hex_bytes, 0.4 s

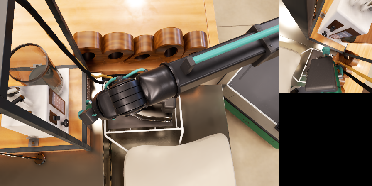R -153 714 148, -64 77 -4, -56 -44 70, 40. Camera 951, -1 96 28, 100 1 0

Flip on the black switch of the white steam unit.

86C860A627F5808B41000
